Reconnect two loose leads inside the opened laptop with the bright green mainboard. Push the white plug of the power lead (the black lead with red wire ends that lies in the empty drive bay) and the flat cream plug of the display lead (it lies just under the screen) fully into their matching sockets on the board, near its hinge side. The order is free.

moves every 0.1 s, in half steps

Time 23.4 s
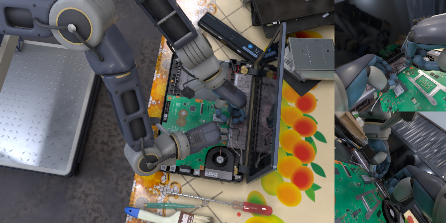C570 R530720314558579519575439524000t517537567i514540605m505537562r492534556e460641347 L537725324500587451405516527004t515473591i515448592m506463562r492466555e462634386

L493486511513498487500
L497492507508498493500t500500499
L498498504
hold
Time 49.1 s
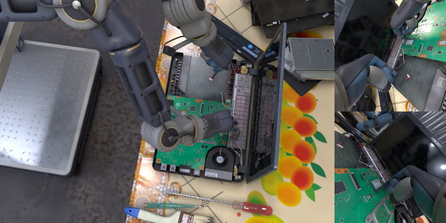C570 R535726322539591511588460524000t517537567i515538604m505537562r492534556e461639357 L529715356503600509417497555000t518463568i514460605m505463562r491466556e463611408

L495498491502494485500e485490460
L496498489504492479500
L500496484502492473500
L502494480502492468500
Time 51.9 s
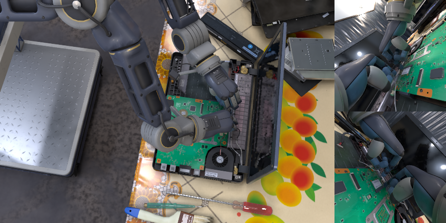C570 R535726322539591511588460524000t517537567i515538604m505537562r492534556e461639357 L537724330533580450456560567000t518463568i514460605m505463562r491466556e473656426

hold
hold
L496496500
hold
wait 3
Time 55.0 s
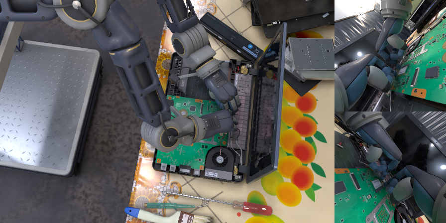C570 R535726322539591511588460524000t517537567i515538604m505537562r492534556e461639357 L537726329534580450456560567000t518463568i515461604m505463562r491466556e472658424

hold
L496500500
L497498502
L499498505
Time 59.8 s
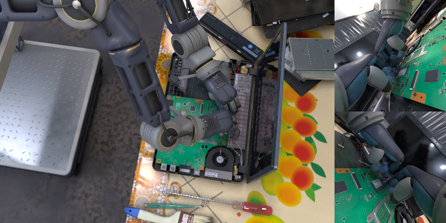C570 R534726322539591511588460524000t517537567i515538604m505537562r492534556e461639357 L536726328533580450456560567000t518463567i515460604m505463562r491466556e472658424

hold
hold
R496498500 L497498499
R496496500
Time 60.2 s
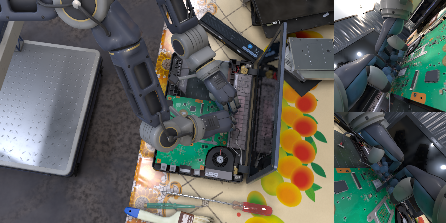C570 R534726322539591511588460524000t517537567i515539604m505537562r492534556e461639357 L536726327533580450456560567000t518463567i515460604m505463562r491466556e472658424

hold
L498498501
R497498502
R496496500
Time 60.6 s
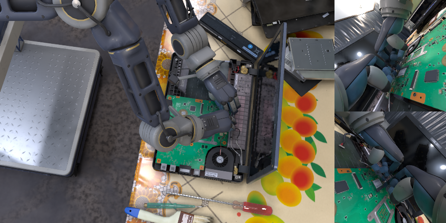C570 R534726322539591511588460524000t517537567i515538604m505537562r492534556e461639357 L536726328533580450456560567000t518463567i515460604m505463562r491466556e472658423

hold
R497496499
R496494500 L498496501
R496488498
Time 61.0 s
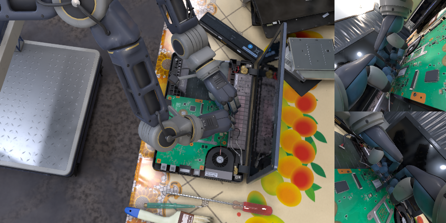C570 R533726322539591511588460524000t517537567i515538604m505537562r492534556e461638357 L536726328533580450456560567000t518463567i515460604m505463562r491466556e472658424

R500484493 L498494501
R508484486500502500500 L497496499
R517488478
R522494475
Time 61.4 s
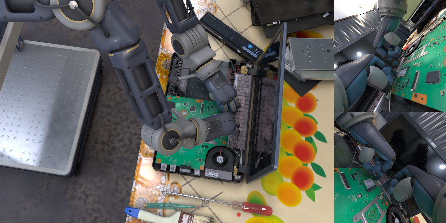C570 R536723318539591511588460524000t517537567i515538604m505537562r492534556e461637355 L536726328533580450456560567000t518463567i515460604m505463562r491466556e472657424

R524500474
R516504484
R507508496
R501506502
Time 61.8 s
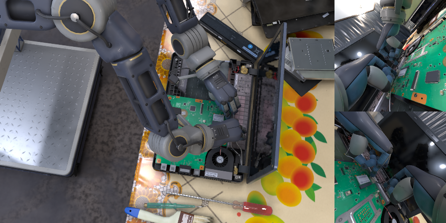C570 R539725315539592511588460524000t517537567i515538604m505537562r492534556e461641351 L536726328533580450456560567000t518463567i515460604m505463562r491466556e472657424

R499500503
R499498505
R500498507
hold
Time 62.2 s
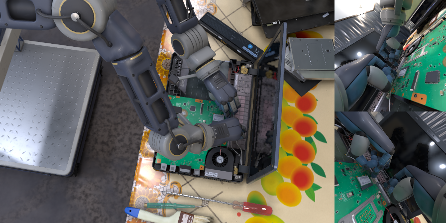C570 R540725316539591511588460523000t517537567i515538604m505537562r492534556e461641352 L536726327533580450456560567000t518463567i515460604m505463562r491466556e472657423

R500496504
R499496505
R499498505
hold
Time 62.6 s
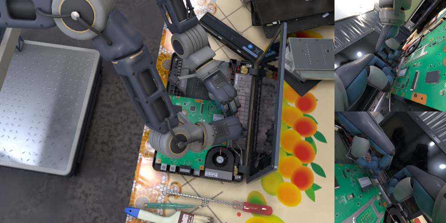C570 R540725317539591511588460523000t517537567i515538604m505537562r492534556e461641352 L536726328533580450456560567000t518463567i515460604m505463562r491466556e472657424

hold
hold
L499494498e499508505
Ri499502501 L500492496e499508503
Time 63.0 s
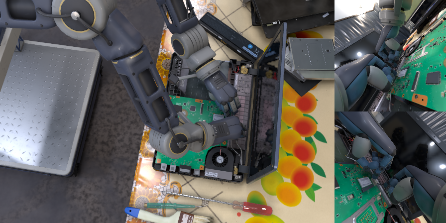C570 R540725317539591511588460524000t517537567i515538604m505537562r492534556e461641352 L537725327533580450456560567000t518463567i515460604m505463562r491466556e472658424

L500490493e500500496
Ri499503501 L497490488
Ri500501500 L497492488
L499498491
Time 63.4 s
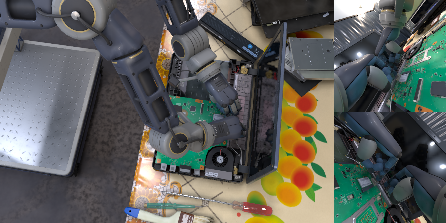C570 R540725317539591511588460524000t517537567i514541605m505537562r492534556e461641352 L537724325533580450456560567000t518463567i515460604m505463562r491466556e472657422

hold
Ri500499500 L496502498
Ri500498500
R498498501i500499500 L496502500
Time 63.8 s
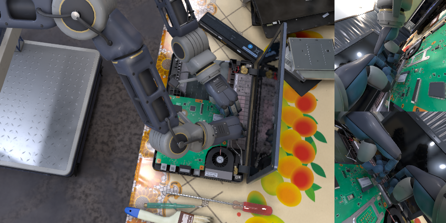C570 R540725317539591511588460524000t517537567i515540604m505537562r492534556e461641352 L537725324533580450456560567000t518463567i515460604m505463562r491466556e472658422

hold
R499498503i500501500 L497500502
L497500502
L497500502
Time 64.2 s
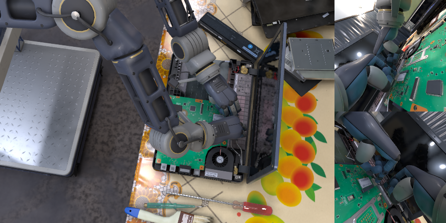C570 R540725317539591511588460524000t517537567i515538604m505537562r492534556e461641352 L536725325533580450456560567000t518463567i515460604m505463562r491466556e472658422

L497500502
R497498502
hold
hold
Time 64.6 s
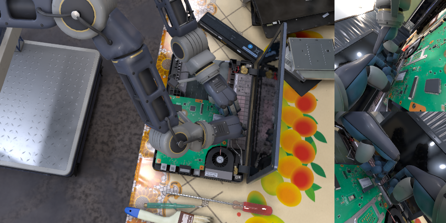C570 R540725317539591511588460524000t517537568i515538604m505537562r492534556e461641353 L536726325533580450456560567000t518463567i515460604m505463562r491466556e472658422

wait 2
Ri499503501 L498500501i500499500
hold
L497498502
Ri499503501 L497500502i499498501
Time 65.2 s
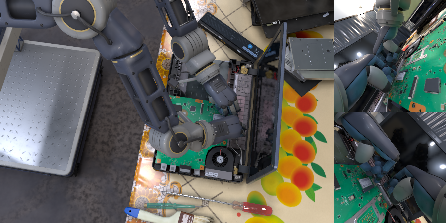C570 R540725317539591511588460524000t517537568i515539604m505537562r492534556e461641353 L536726325533580450456560567000t518463567i515461604m505463562r491466556e472658422

Ri499503501
Ri499503501 L498500501
hold
L498502501
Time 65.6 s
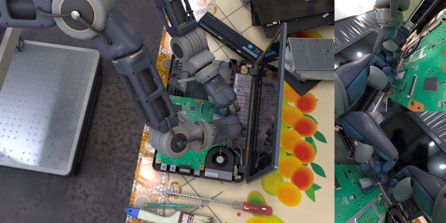C570 R540725317539591511588460524000t517537567i514541605m505537562r492534556e461641353 L536726325533580450456560567000t518463567i514460605m505463562r491466556e472659422

hold
hold
hold
Li500499500
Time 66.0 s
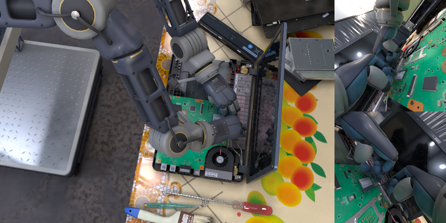C570 R540725317539591511588460524000t517537567i514541605m505537562r492534556e461641353 L536726325533580450456560567000t518463567i514460605m505463562r491466556e472659422

L499500503
Ri500501500
L499500503i499497501
L499500503
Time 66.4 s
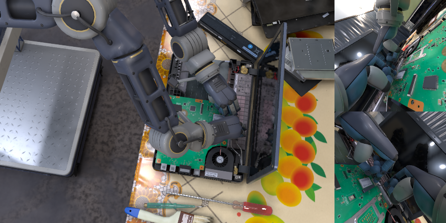C570 R540725317539591511588460524000t517537567i514541605m505537562r492534556e461641353 L536726326533580450456560567000t518463567i514460605m505463562r491466556e472659422

Ri499500500
Ri500499500 L499500503i500499500
L500500504
R499498498i500501500 Li500501500
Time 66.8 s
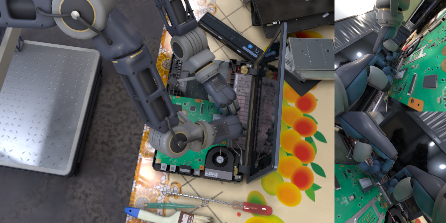C570 R540725317539591511588460524000t517537567i514540605m505537562r492534556e461641353 L536726326533580450456560567000t518463567i514458605m505463562r491466556e472659423

R499496494i500501500 Li500503499
R496494493i500501500
R494490494i500499500 L500500504i500501499
R484490500i500497499e501494509 Li500501499
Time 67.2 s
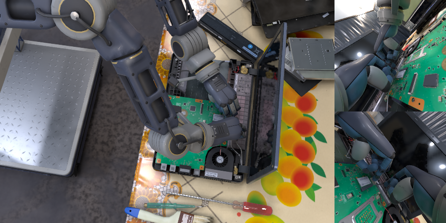C570 R539724316539591511588460524000t517537567i514541605m505537562r492534556e461640352 L536726326533580450456560567000t518463567i514458605m505463562r491466556e472659423

R474494507i500498500 Li500503499
R472502512i500501500 Li500502500
R477508512
R486510511 Li501504499
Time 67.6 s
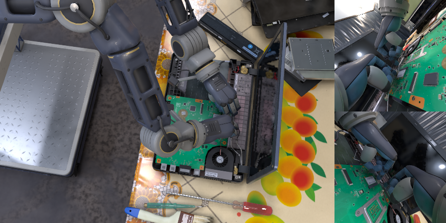C570 R534725318539591511588460523000t517537567i515538604m505537562r492534556e461639355 L536726326533580450456560567000t518463567i514459605m505463562r491466556e472659423

R493510509i500501501 Li500502499
R497508507
R499504505
Li500501500
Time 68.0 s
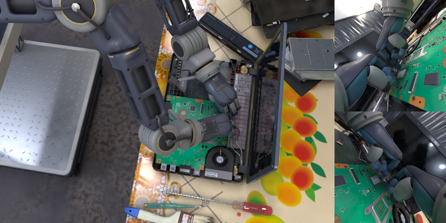C570 R534727320539591511588460524000t517537567i515539604m505537562r492534556e461639355 L536726326533580450456560567000t518463567i515461604m505463562r491466556e472659423

R498500501
Ri500501500 Li500499500
hold
hold
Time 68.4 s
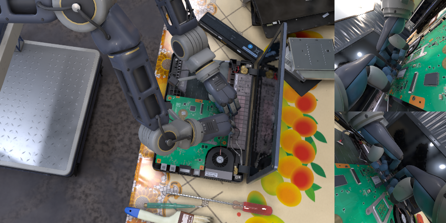C570 R534727320539591511588460524000t517537567i515540604m505537562r492534556e461640355 L536726327533580450456560567000t518463567i514460604m505463562r491466556e472659423

R501498502 Li500501500
hold
R500500504 Li500502499
Li500501500
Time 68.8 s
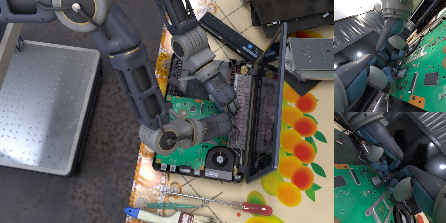C570 R534727320539591511588460524000t517537567i515540604m505537562r492534556e461640356 L536726327533580450456560567000t518463567i514460605m505463562r491466556e472659423

R499498503
hold
Li500502499
R498498501i499503501 Li500501500
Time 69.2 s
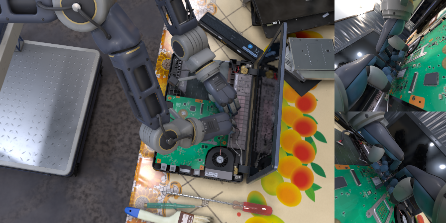C570 R534727320539591511588460524000t517537567i515540604m505537562r492534556e461640356 L536726327533580450456560567000t518463567i514460605m505463562r491466556e472659423

hold
Ri500499500
Ri499501501
R499496503
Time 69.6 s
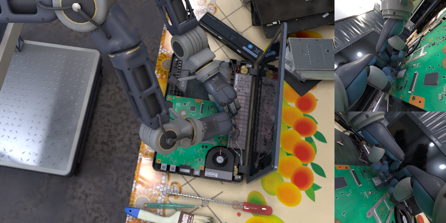C570 R534727320539591511588460524000t517537567i514541605m505537562r492534556e461640356 L536726327533580450456560567000t518463567i514460605m505463562r491466556e472659423

Ri500499500
Ri500498499
R499498503
hold
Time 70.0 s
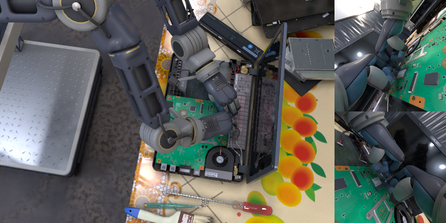C570 R534727321539591511588460524000t517537567i515540604m505537562r492534556e461640356 L536726327533580450456560567000t518463567i514460605m505463562r491466556e472659423

Ri500498500
Ri500499500
Ri500498499
Ri500501500
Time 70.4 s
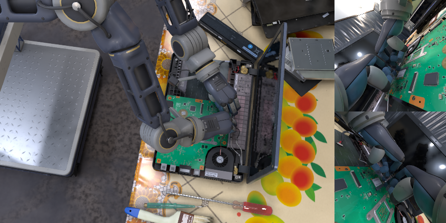C570 R534727321539591511588460524000t517537567i515539604m505537562r492534556e461639356 L536726327533580450456560567000t518463567i514460605m505463562r491466556e472659423

hold
hold
Ri499502501 L499498498
Ri499503501 L498498497
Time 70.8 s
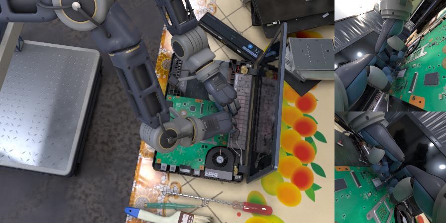C570 R534727321539591511588460524000t517537567i515540604m505537562r492534556e461639356 L536726326533580450456560567000t518463567i514460604m505463562r491466556e472659423

R498500501i500502500 L497498495
Ri500501500 L496500498
L497504499i500499500
Ri500501500
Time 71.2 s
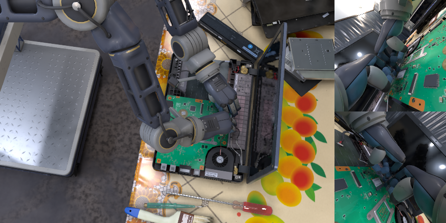C570 R534727321539591511588460524000t517537567i515539604m505537562r492534556e461640356 L536726326534580450456560567000t518463567i515461604m505463562r491466556e472659423

L497506499
Li499498501
Li499497501
Li499498501
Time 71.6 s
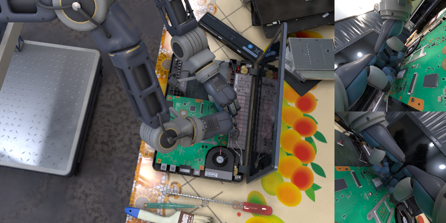C570 R534727321539591511588460524000t517537568i515539604m505537562r492534556e461640356 L536726326534580450456560567000t518463567i514460605m505463562r491466556e472659423

Li500500499
hold
hold
Li500501500
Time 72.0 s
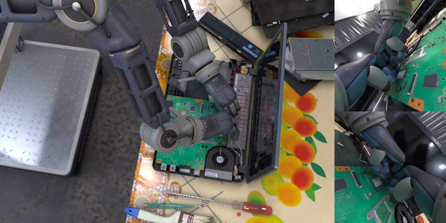C570 R534727321539591511588460524000t517537568i515539604m505537562r492534556e461640356 L536726326534580450456560567000t518463567i514459604m505463562r491466556e472659423

R496498498
R495498496i499502501
R495498496 Li500503499
R496494493i499502501
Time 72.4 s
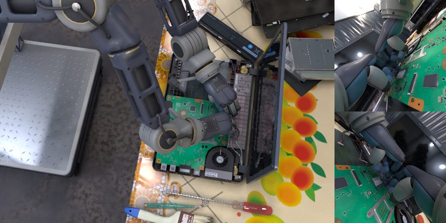C570 R534727320539592511588460524000t517537567i514540605m505537562r492534556e461640356 L536726326534580450456560567000t518463567i514460605m505463562r491466556e472659423

R496492493
Ri500501500 Li501504498
Ri500499500
Li501504498
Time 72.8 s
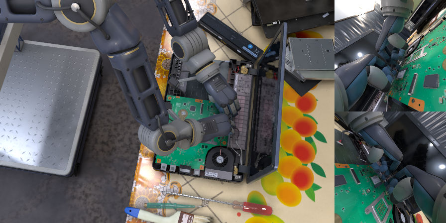C570 R533726319539592511588460524000t517537567i514541605m505537562r492534556e461639355 L536726326534580450456560567000t518463567i515460604m505463562r491466556e472659423

Li501505498
Li501506498
hold
L496504500i501507497
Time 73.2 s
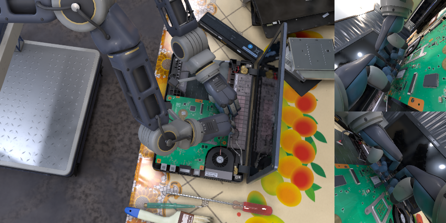C570 R534726319539591511588460524000t517537567i514540605m505537562r492534556e461639355 L536726326534580450456560567000t518463567i515461604m505463562r491466556e472659423

L494504501i501508496
L491504501i501509496
hold
hold
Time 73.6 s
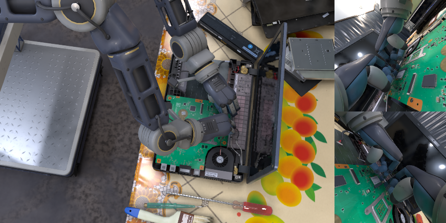C570 R534726319539591511588460524000t517537567i514540605m505537562r492534556e461639355 L536726326534580450456560567000t518463567i517464603m505463562r491466556e472659423

Li499506497
Li499506497
Li499505497
L498504504i501506497
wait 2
